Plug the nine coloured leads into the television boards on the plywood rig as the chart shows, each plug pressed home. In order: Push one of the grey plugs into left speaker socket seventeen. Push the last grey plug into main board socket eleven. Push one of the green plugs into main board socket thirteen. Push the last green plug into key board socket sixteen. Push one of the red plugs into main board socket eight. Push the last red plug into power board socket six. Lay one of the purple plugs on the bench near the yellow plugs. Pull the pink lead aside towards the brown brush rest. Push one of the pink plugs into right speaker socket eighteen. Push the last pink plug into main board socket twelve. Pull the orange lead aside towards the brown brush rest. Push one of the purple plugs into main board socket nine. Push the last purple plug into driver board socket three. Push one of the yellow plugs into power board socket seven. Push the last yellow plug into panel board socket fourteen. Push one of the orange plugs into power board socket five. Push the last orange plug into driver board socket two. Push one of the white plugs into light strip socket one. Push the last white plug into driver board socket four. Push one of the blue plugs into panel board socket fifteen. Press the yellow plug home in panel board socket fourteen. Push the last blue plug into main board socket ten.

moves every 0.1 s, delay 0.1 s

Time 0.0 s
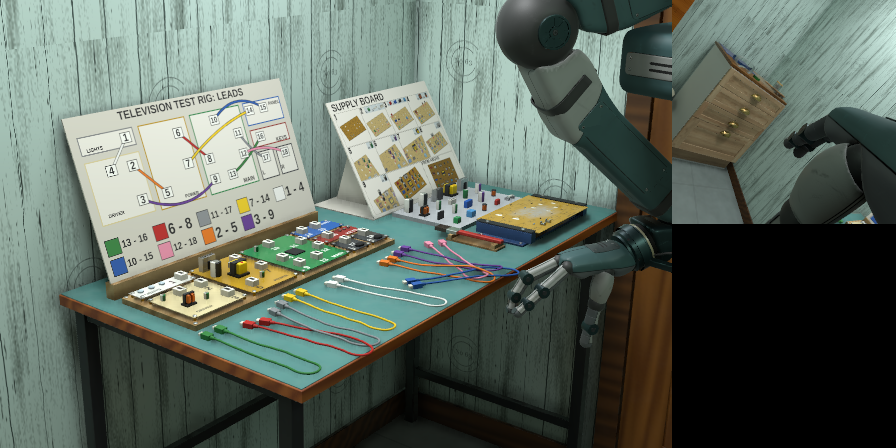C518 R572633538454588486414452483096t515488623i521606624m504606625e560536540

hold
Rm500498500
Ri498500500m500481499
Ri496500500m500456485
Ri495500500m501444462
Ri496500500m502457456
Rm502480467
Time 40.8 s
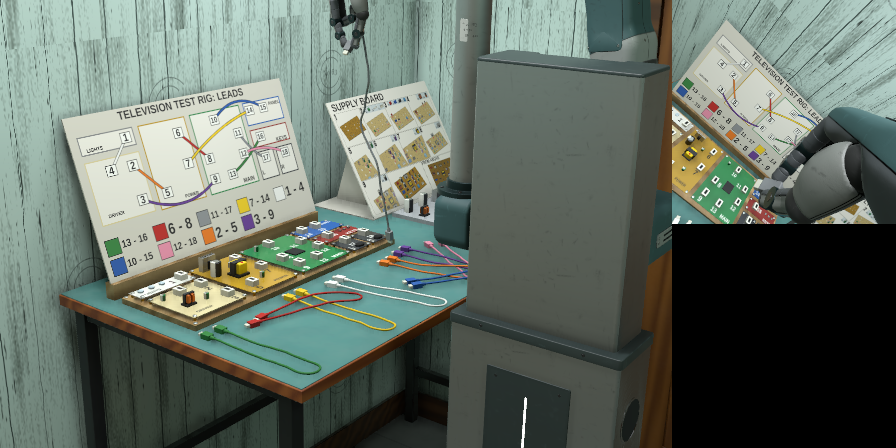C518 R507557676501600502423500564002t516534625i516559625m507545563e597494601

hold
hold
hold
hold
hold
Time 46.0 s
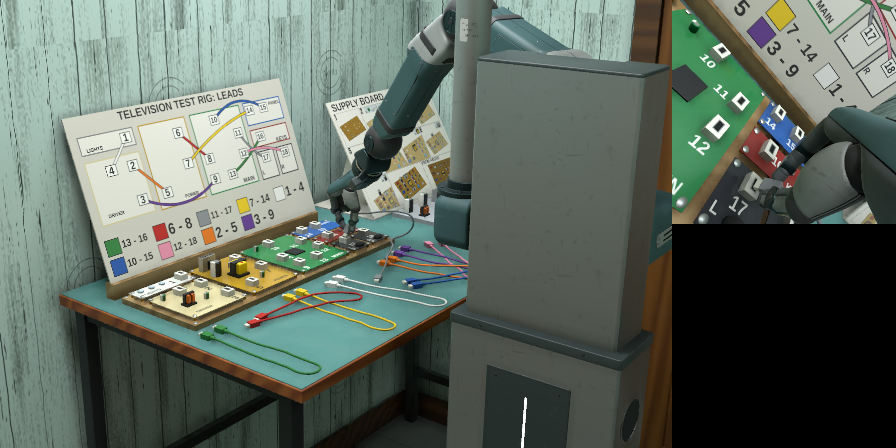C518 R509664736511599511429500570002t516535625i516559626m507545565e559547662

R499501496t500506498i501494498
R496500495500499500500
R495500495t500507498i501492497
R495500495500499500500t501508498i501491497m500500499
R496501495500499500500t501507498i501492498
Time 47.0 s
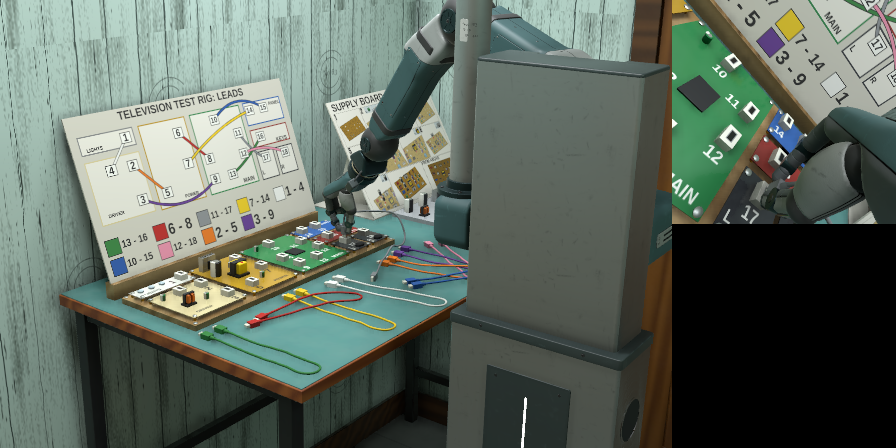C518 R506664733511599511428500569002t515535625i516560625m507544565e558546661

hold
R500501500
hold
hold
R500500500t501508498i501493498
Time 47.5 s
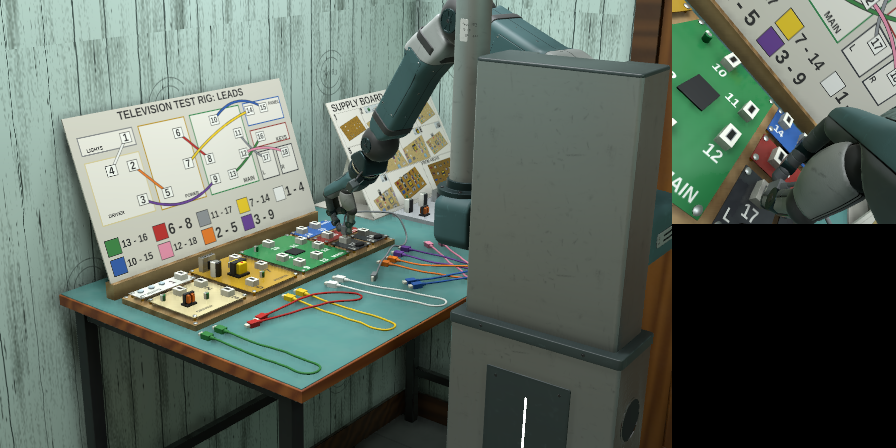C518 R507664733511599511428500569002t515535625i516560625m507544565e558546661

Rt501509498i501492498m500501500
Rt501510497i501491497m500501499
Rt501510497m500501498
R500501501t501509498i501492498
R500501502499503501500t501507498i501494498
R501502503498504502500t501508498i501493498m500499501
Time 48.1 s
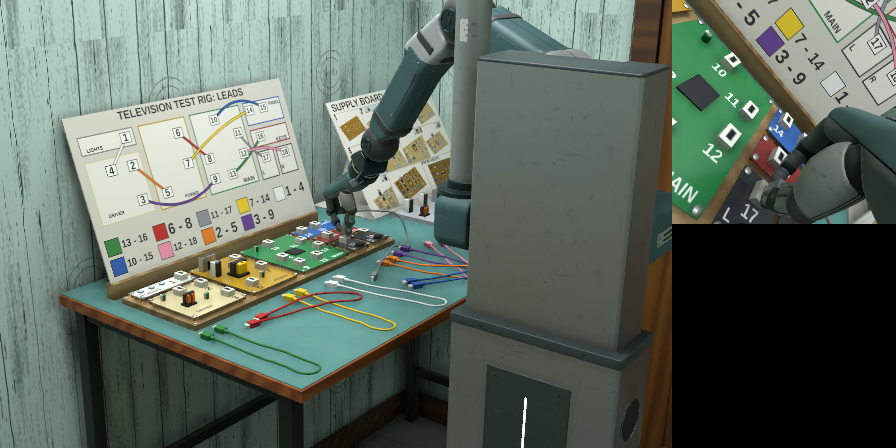C518 R507664734510599511429500570002t515535625i516559625m507545563e558547661

R502502501500500500500t501509497i501492497
R502503499503497499500t501511496i502490497m499500500
R502503499501500501500t501512496i502489497
R501503499499505504500t501513496i502488496m500501499
R500503501500503503500t501514496i502486496m500500499
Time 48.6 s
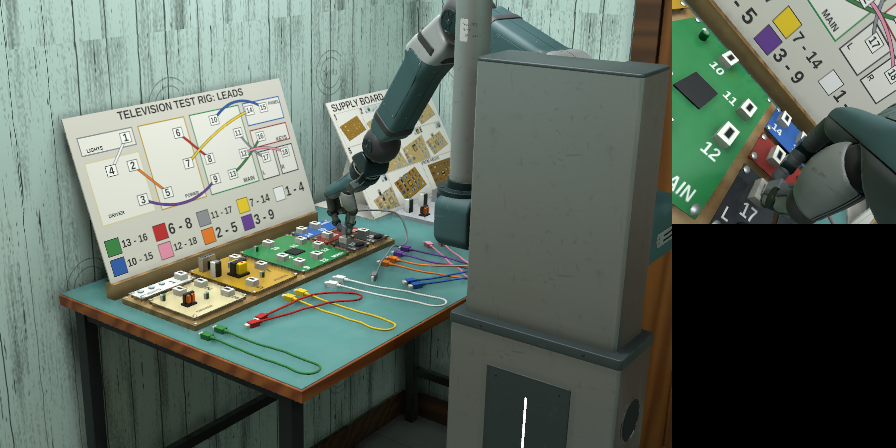C518 R507664734509599511430498571001t515536624i516560626m506545564e559547661

R500503501503498500500i502486495
R501504499504496499500
R502504497504496499500
R501505499502500501500
R501505501500503503500
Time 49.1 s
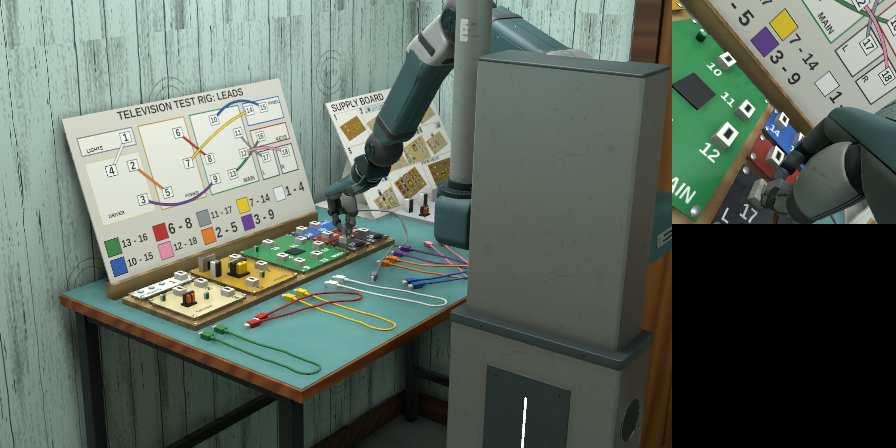C518 R507664734507598517428493569001t515536625i516559625m506545563e558546661

R501505501499503503500
hold
hold
R499505500502497498500t502516495i502485495
R498506499503495497500t502518494i502484494
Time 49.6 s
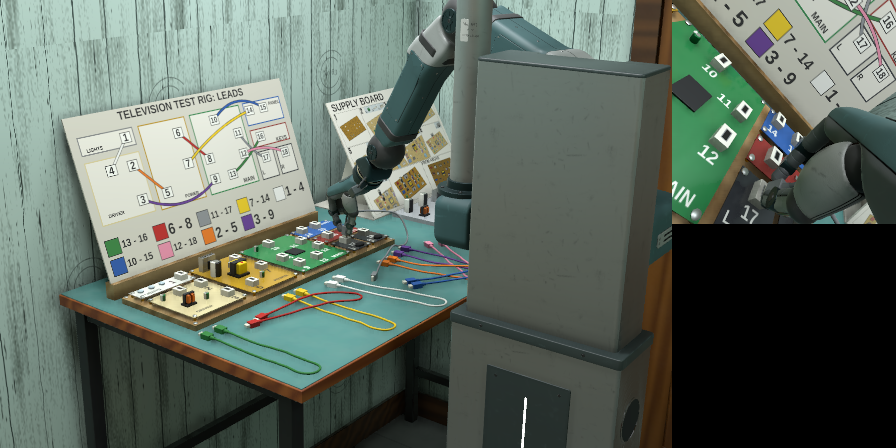C518 R507664734505599516430492571001t515535625i516559625m506545563e559546661

R500507499501498499500
R502507500498503502500i503484494
R503508501499501501500
R502508500501498498500
R501508500500499499500
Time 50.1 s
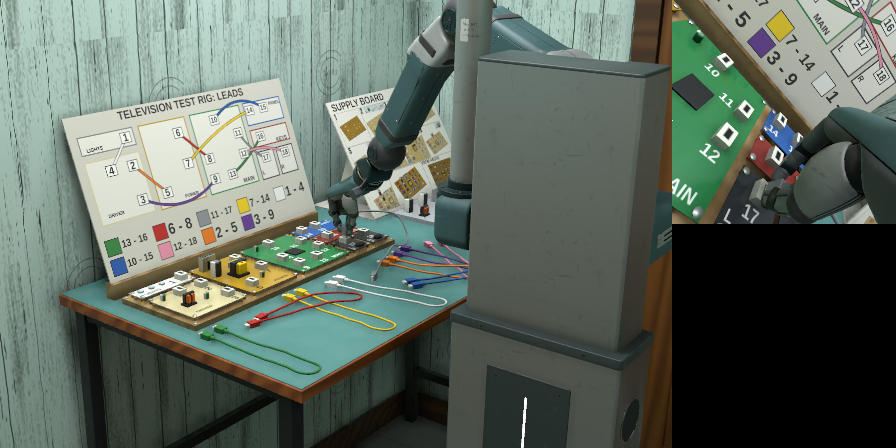C518 R507665734505598518429491570001t514536625i516559625m506545563e558547661

R499508500498502501500
R499508501499501500500
R499509500500498499500
R500508500
R501508500500500500500
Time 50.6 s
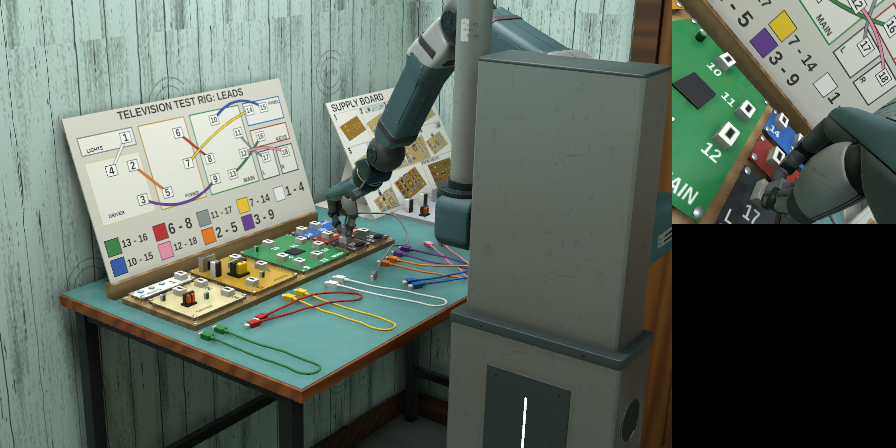C518 R507665734506598519428491569001t514535625i516558625m506545563e558547661

hold
hold
hold
hold
R501506500499500499500
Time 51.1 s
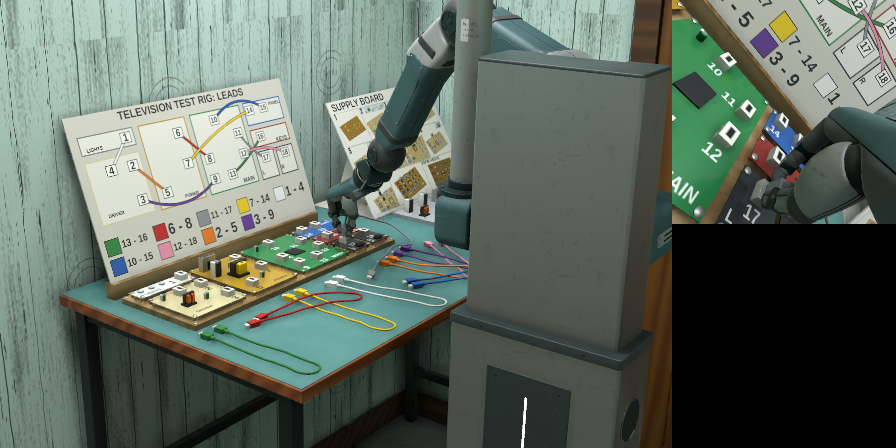C518 R507665734505598519429490570001t514535625i516558625m506545563e558547661

R502504500
R503504500500499499500
R503504500501498498500
R502505501500499499500
R501505502499502501500
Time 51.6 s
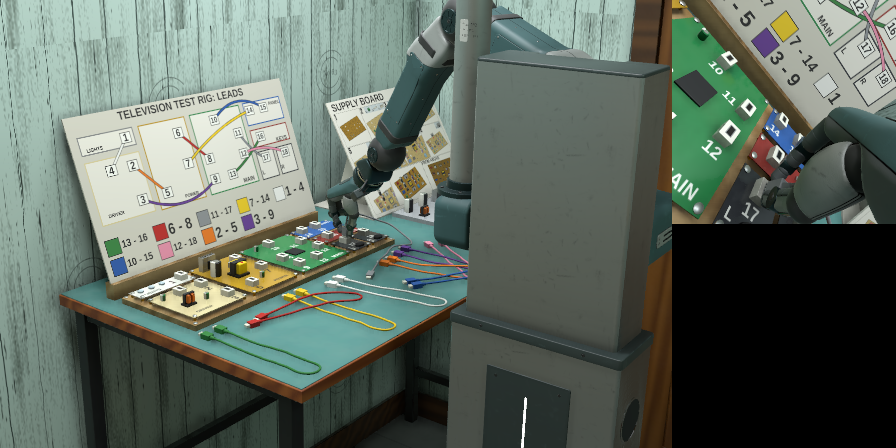C518 R507665734506598519428491568001t515536625i516559625m506545563e558547661

R500505502498503502500
R498506501498502501500
R498506499499500500500
R499506498501498499500
R501507498501497498500
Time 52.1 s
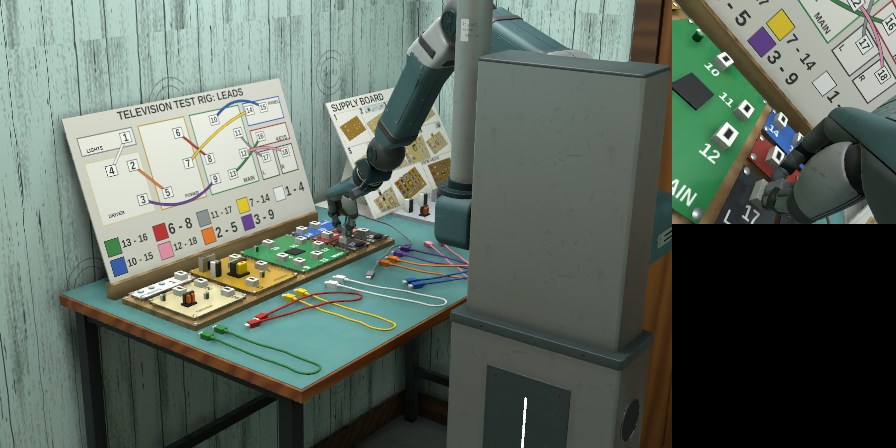C518 R507665734505598518429491570001t514536625i516558625m506545563e558547661

R503506499501497498500
R503506500500500499500
R502506501499502501500
R501506501498503501500
R500506501498502501500
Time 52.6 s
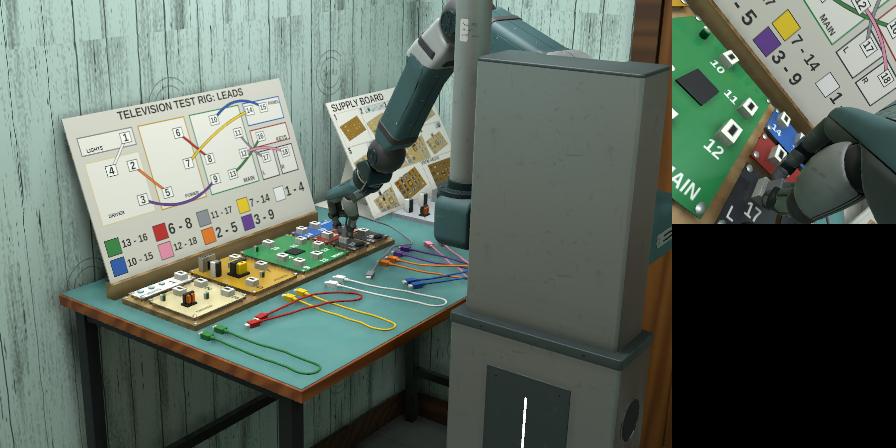C518 R507666734505598519429491570001t514536625i516559625m506545563e558547661

hold
R500506500500499499500
R501506499501498499500
hold
hold
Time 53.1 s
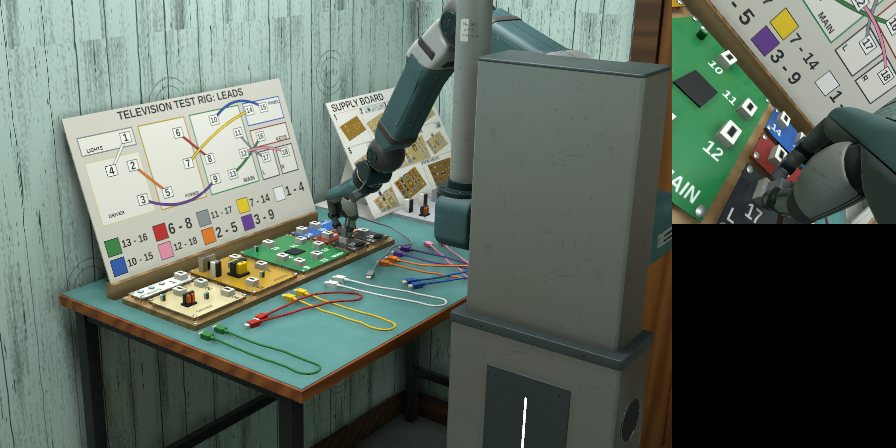C518 R507666734505598519429491570001t514536625i516559625m506545563e558547661

R500504500
R500503500t503516495i502486495
R500503500t503515495i502487495
Rt502514496i501488496
Rt502513496
hold
Ri502489496
Rt502509497i501492497m500500502
Rt501501499i500499499m500499504
Rt501496500i499504500m500497508
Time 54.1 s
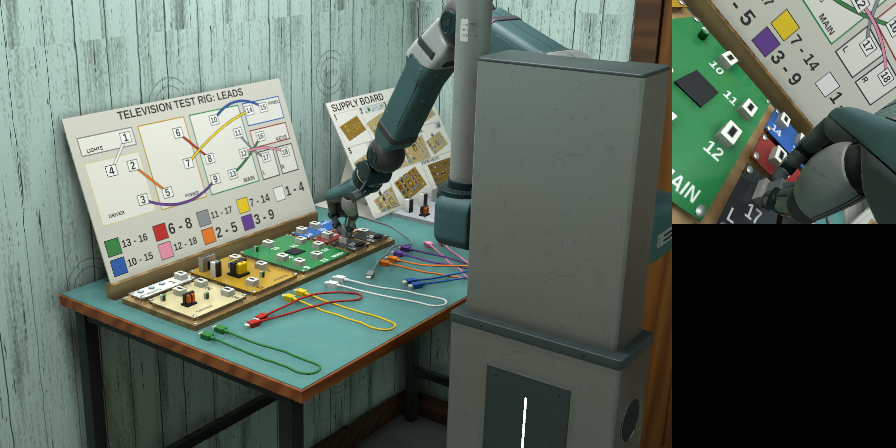C518 R507666734506598518429491569002t514535625i516559625m506545564e558547661

Rt501495500m500499510
Rt501495500i499504501m500500509
Rt501497500i500502500m500501507
Rt501499500m500501505
R500501498i500499500m499501504
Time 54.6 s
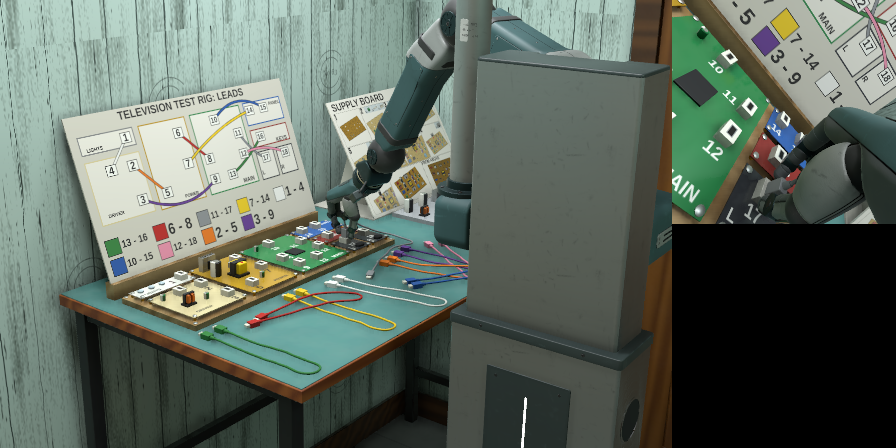C518 R507666734506598519429491570009t515530624i515564625m507543574e558548661

R496496494499499499500t500501500
R492489490499498499500
R491479489499498499500
R492469491498498499500m500500499
R495461493496498497500m500500498
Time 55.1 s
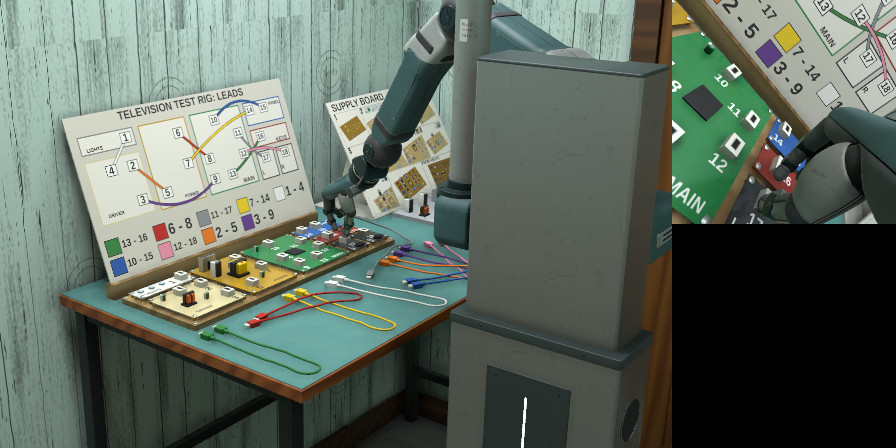C518 R504660730506598517427493568008t515530624i515563626m506544577e558541658

R496459496494499495500
R497472499m500499498
R499488500
hold
Ri500501500
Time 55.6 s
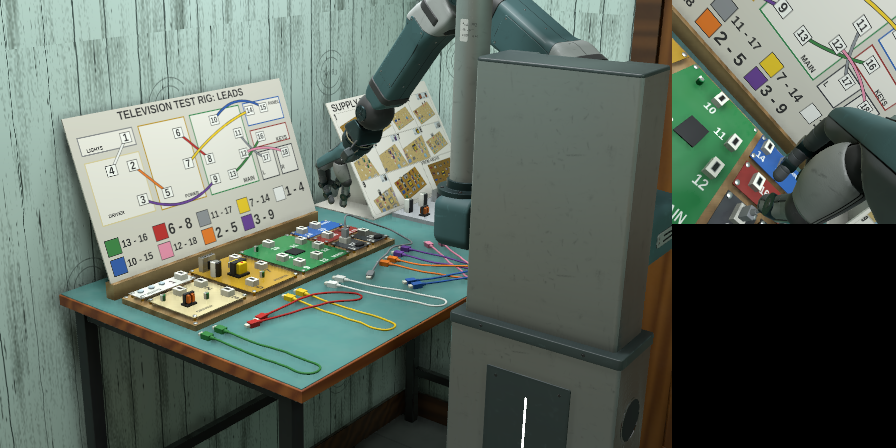C518 R503647729510599512426500567007t515530624i515562626m506543575e560534654

hold
hold
R500501500
R499501500
hold
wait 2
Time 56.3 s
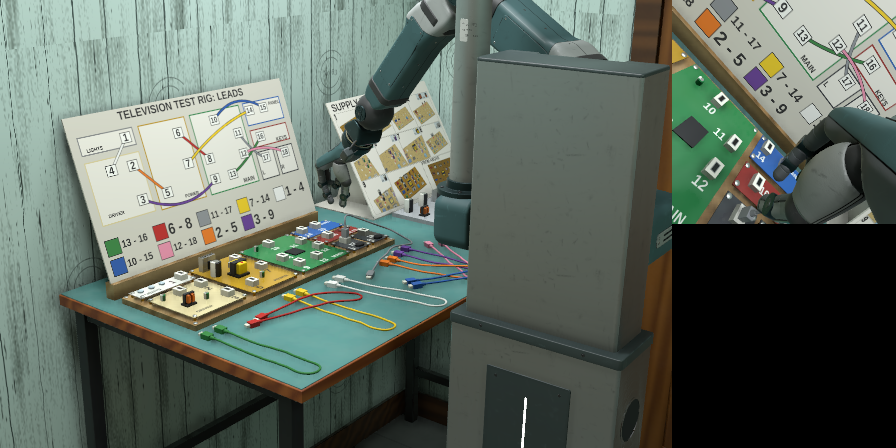C518 R502647729510599511426500567008t515530625i516563626m506543575e560534654

R512501477504492497500t500497500i500503500
R522502455508485494500
R527502445510482493500t500498500
R526505447510483493500
R522511456508486494500
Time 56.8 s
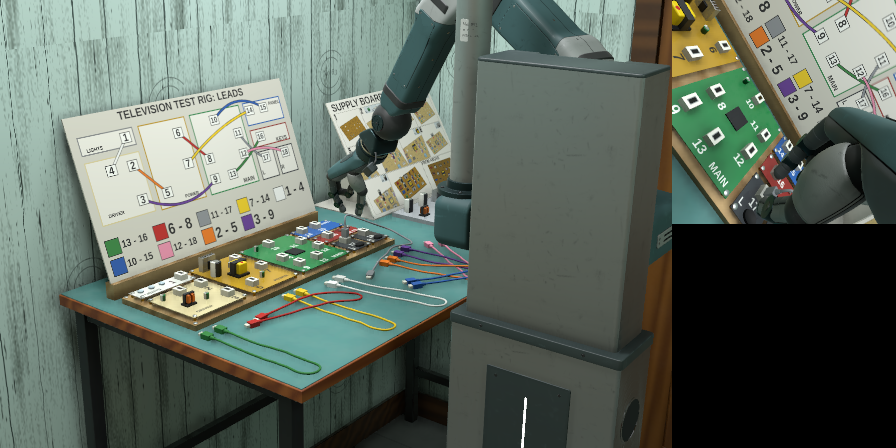C518 R513649708515595529411500546011t515528625i516565626m506543575e562524647

R518517465506489496500
R513523475504493497500
R509527482503495498500
R506529487503496499500
R505528489502497499500
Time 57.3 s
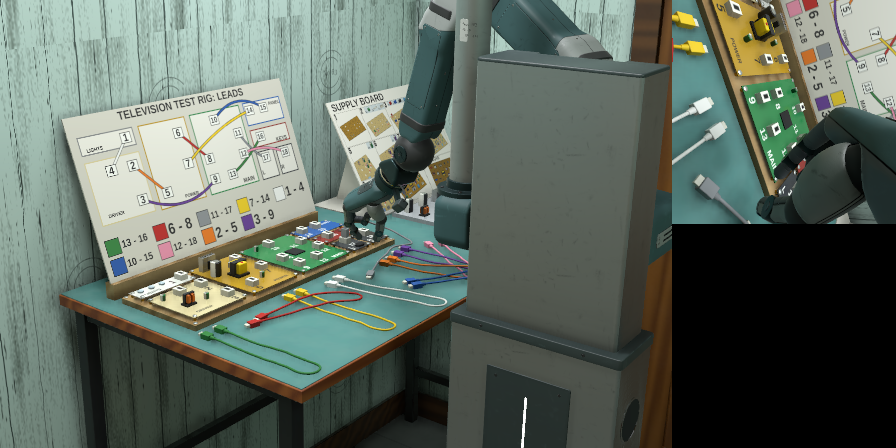C518 R518661697515592537407500536011t515528625i516565626m506543575e559527647

R503519493
hold
hold
hold
R501512498498503501500
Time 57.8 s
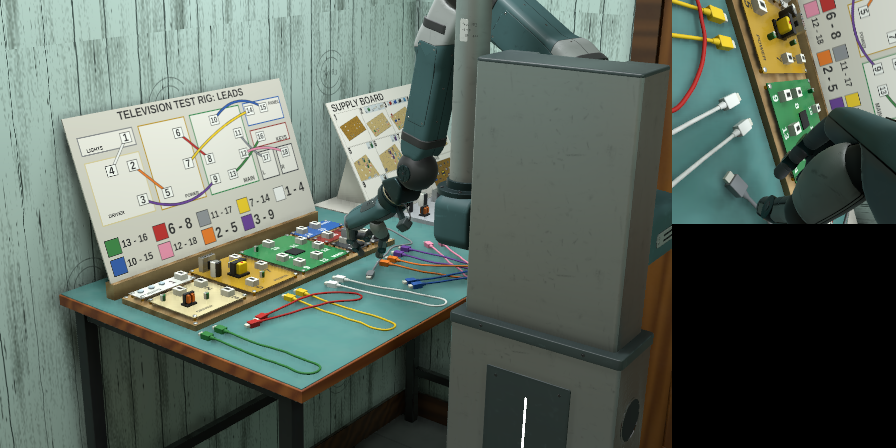C518 R519665696515592537407500536011t515528625i516565626m506543575e557530649

R502524497495506503500
R502526498495506502500
R501519499
R501510499499501501500
hold
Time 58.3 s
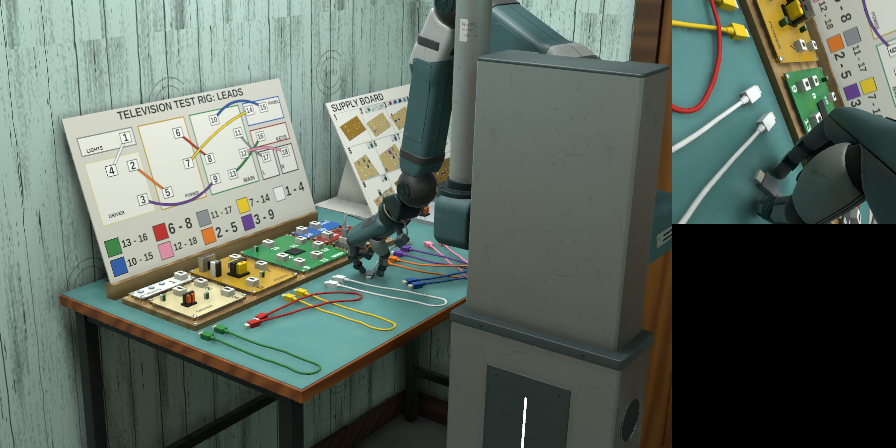C518 R519674695514594531409500542011t515528625i516565625m506543575e554538653

R500501499
R500501499500500500500i499501500
Rt500506500i500495500
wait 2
Rt501505500i501493500
Rt501505500
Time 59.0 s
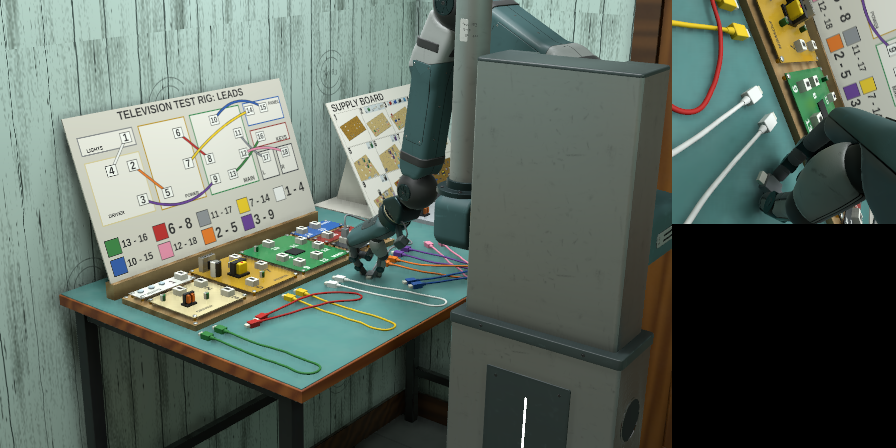C518 R519674695514594531409500542004t515533625i515562626m506543575e554538653

R501501500t500505500i501493500
Rt500503499i501494498m500500499
Rt500505498i501492497m501500497
R501502500499502500500
R501502501493509503500t501509498i502491498m500500497
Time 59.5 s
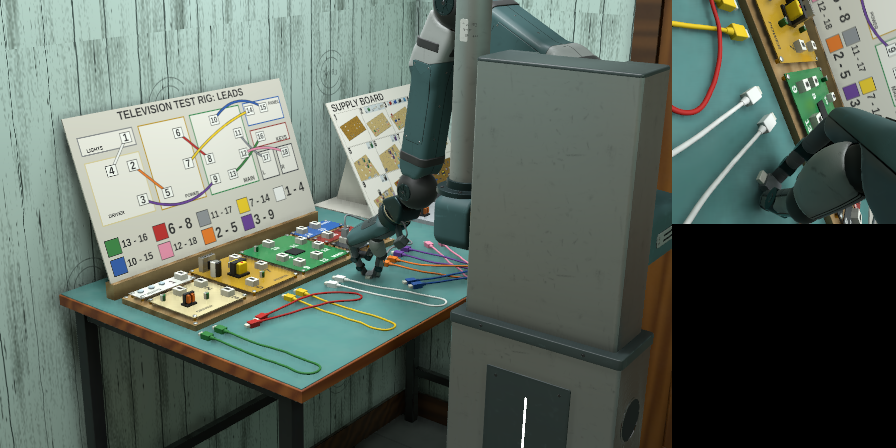C518 R519674695514594531409499542002t515534625i516559626m506543573e554538653

R502501503487518507500i501491498m500500497
R502502504484525510500
R502503505483528512500m500500497
R503503505484530514500
R504503506486532517500
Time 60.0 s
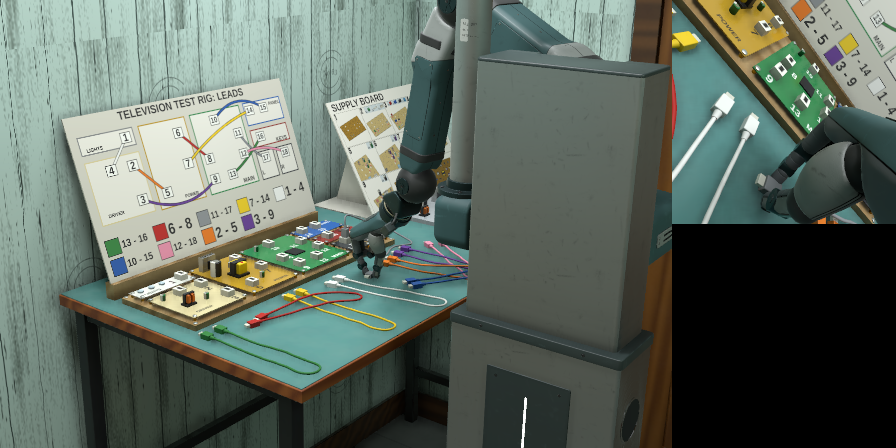C518 R519674696502600502435499576002t513534625i516558626m506543568e556537654

R504504506488532519500t504510498i501493498m500501498
R504504506489531520500
R504504505491529522500
R504505504494527523500
R503506503496524523500
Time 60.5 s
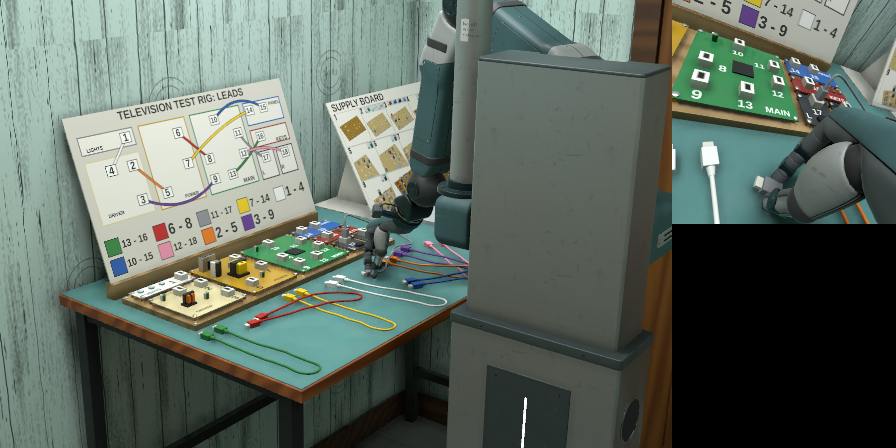C518 R520674698464593494483499598002t514535625i516559626m506544567e558540658

R503507503497522523500
R503507504499519524500
R503507503501516524500
R503507503502514524500
R502507503503512523500
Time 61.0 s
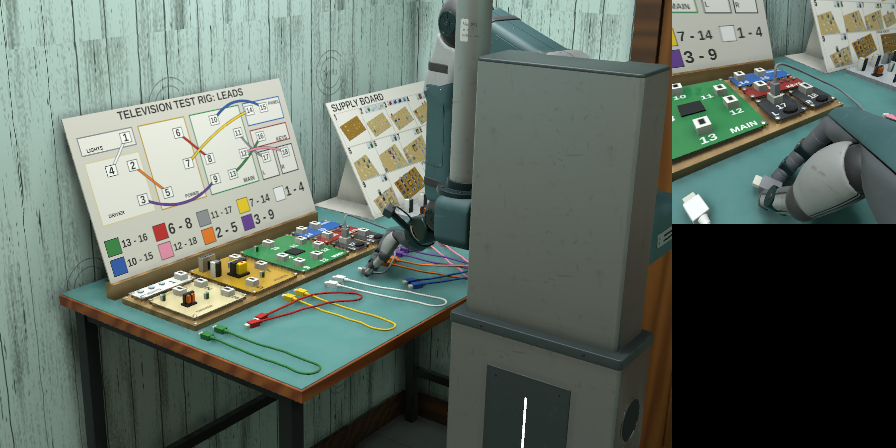C518 R519675699432573509512500599002t517535626i516559626m506544567e557552662

R502507504504510523500
R502506504504508522500t499509497
R501505502503505514500
hold
Ri501492497
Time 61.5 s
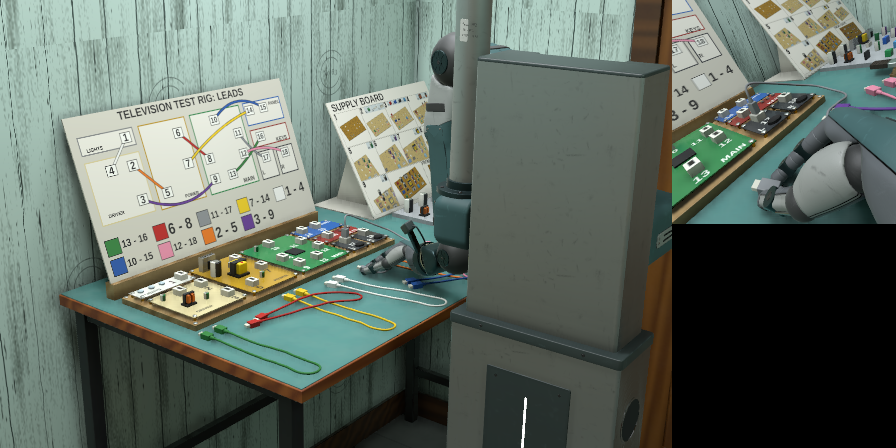C518 R519675701415547523526500597002t517534625i516558626m506544567e555565665

hold
Rt499512497i501490497
Rt500517495i503485495
R500500500t500522493i503480493m500500498
R500492500t500522492m500500497
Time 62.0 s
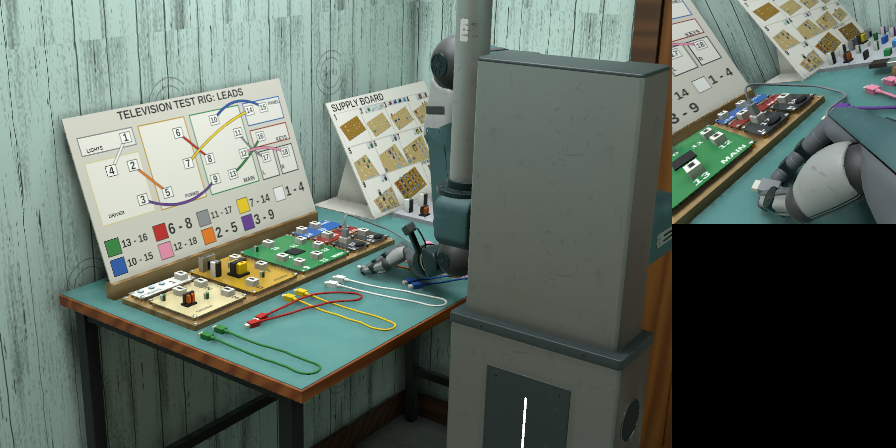C518 R519675701415547523526500597002t517534625i516557626m506544566e555565665

R500483500
R500477500t501519493i503482493
R500478500t501513496i503487496m500501498
R500486500t500511496i502489496
hold
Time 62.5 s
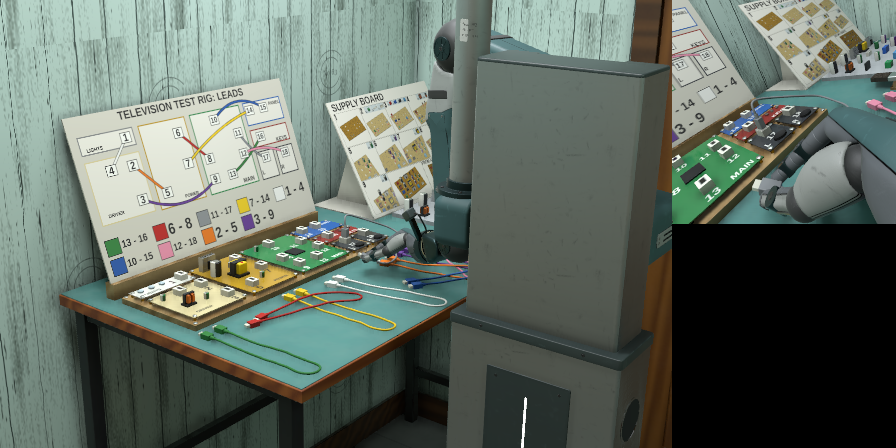C518 R520666701415547523526500597002t515535625i516558627m507545563e556556664

hold
Rt501512497
R498496502500500499500
R490475510499497492500
R482451520497494484500
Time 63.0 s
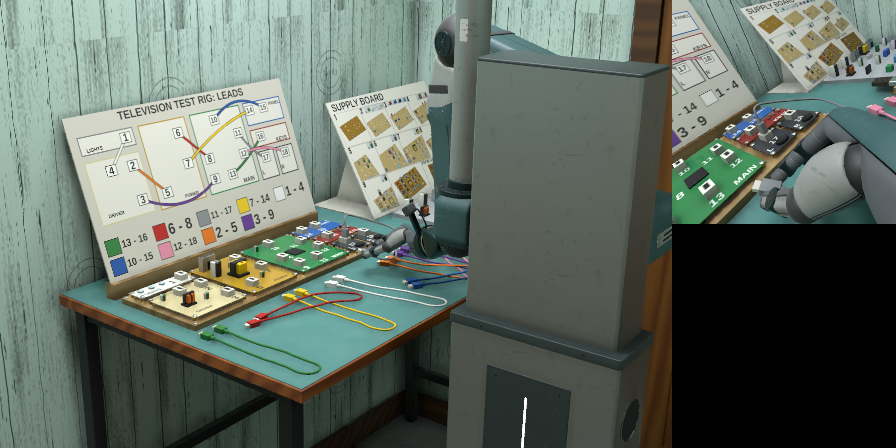C518 R519665702415548522525500597002t515534625i516558626m507546562e557551662

R477438524497492479500t502513496i502488496
R477437525498490478500t502515496i502486496
R476439526499488478500t502516495i503484495
R476444526500486477500t502518494i503482494
R476458526501484476500t502519493i503480492
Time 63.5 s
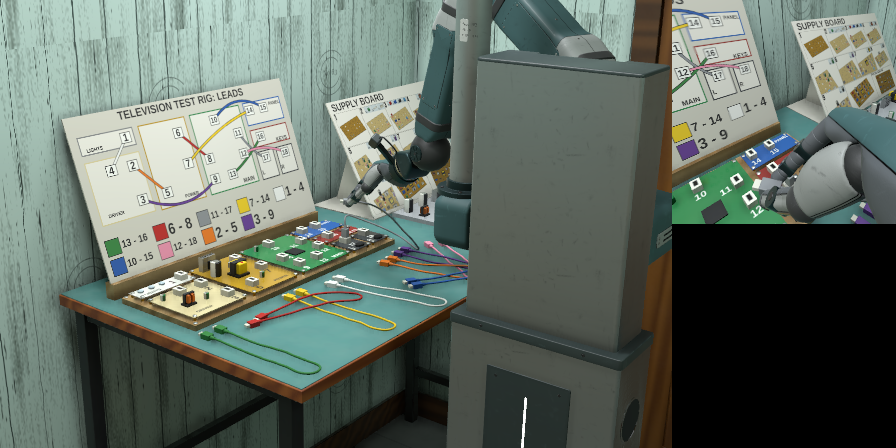C518 R508636714436576507508497600002t515535625i516559627m507546562e567520646

R477476526503481476500t502521492i503479491
R476499527505478476500i504479492
R476518527508476476500t502518494i503482494
R477530526510473477500t502520493i503480493
R477536524513471478500t502520493i503479492
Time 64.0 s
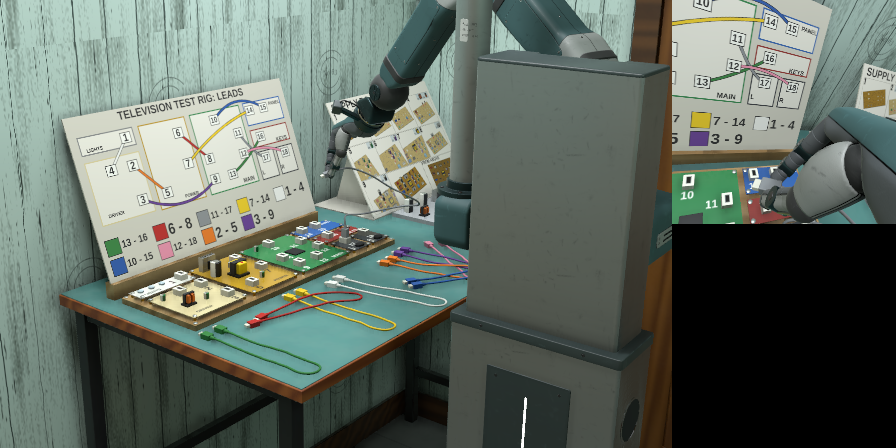C518 R497633728473596498468494595001t515535625i516558627m507546562e562528651

R479538520513473481500
R482538516512478486500
R486537511509485491500
R489536506506490495500
R491535502504495498500
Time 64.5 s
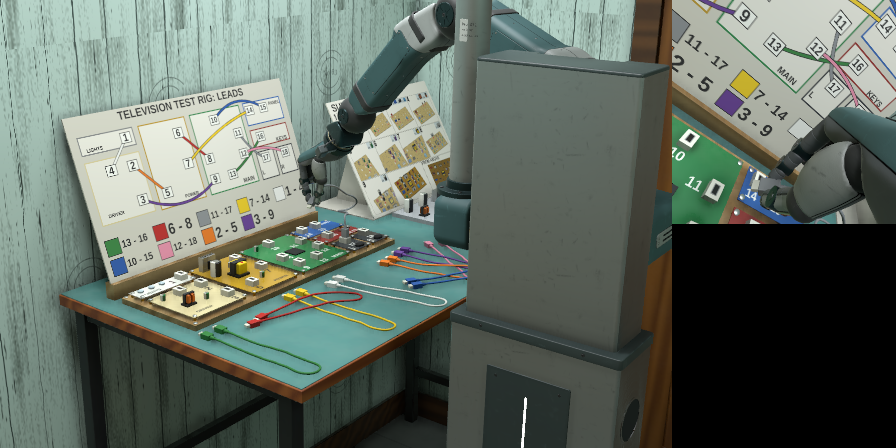C518 R489653738500599511432492573001t515535625i519558627m507546562e554548659

R493532500502498500500
R496520499t504519493i501481492
R499508500t503514496i499486495
R500500500t504511497i499489496
Rt503511497i499488496
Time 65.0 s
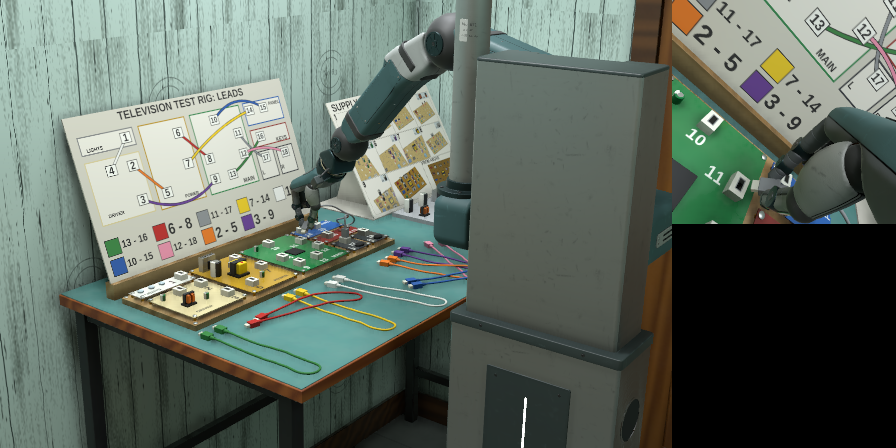C518 R487662738500599512430491571002t516535625i516558627m507546562e552556660

Ri501489496
hold
hold
hold
R503503501t500511497i502490497m500499501
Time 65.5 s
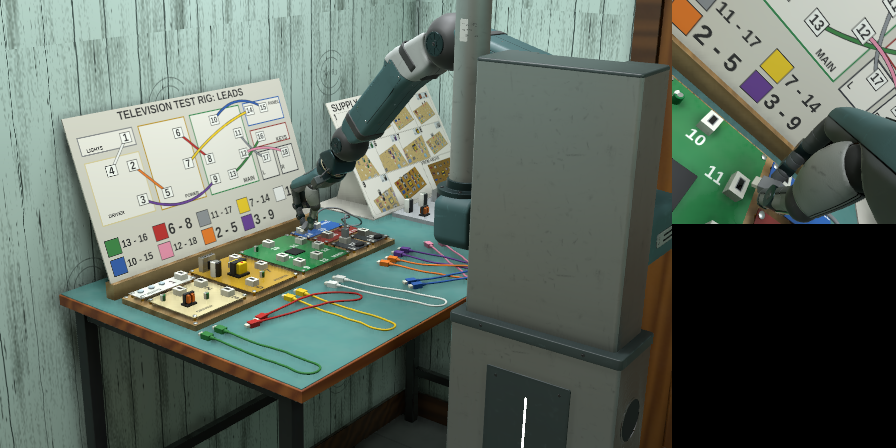C518 R487662738500599512430491571002t518535625i516558626m507546562e552556660

R506507502500501500500t499511497
R505509502m500499502
R502508501t499510497
R498503498i501490497
R496499495500499500500m500500501
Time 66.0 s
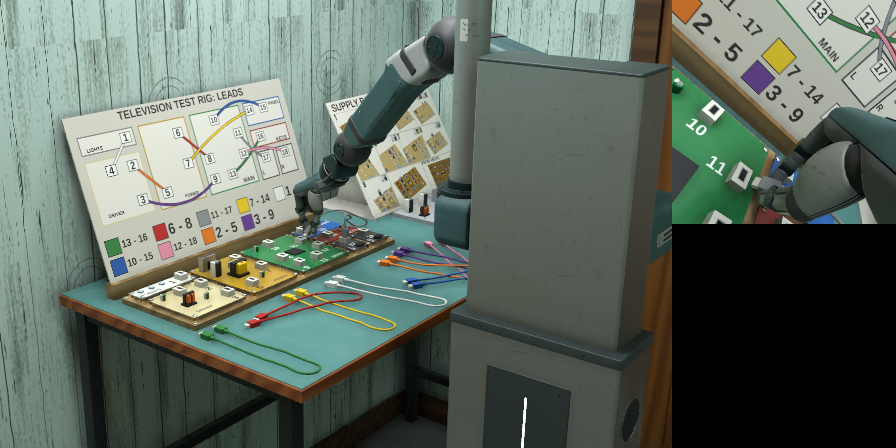C518 R488665739500599512431491572002t517535625i516559626m507544564e552558661

R495496493i501491497
R495496494500499500500
R497496496500499500500m500500501
R499495499
R500492499
